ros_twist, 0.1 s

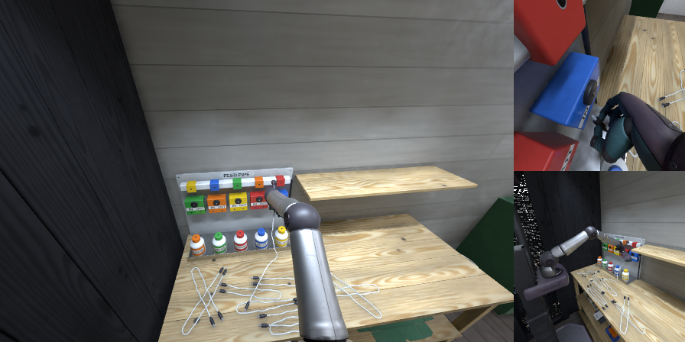R 815 -67 227, 50 30 -81, 0 -94 -35, 1, tips 19 34 106, 19 57 109, 7 45 62, -10 44 55, -22 43 50. Base. Camera 35 142 928, 87 -11 -47, -13 -99 0

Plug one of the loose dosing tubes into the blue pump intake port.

twist: {linear: {x: 0.017, y: -0.003, z: 0.007}, angular: {x: 0.00, y: 0.00, z: 0.00}}
gripper: {position: 0.000}
thumb: {thumb_x: 0.000, thumb_y: 0.000, thumb_z: 0.000}
index: {index_x: 0.000, index_y: 0.000, index_z: 0.000}
middle: {middle_x: 0.000, middle_y: 0.000, middle_z: 0.000}
ring: {ring_x: 0.000, ring_y: 0.000, ring_z: 0.000}
little: {little_x: 0.000, little_y: 0.000, little_z: 0.000}
cmd_vel: {linear: {x: 0.000, y: 0.000}, angular: {z: 0.00}}
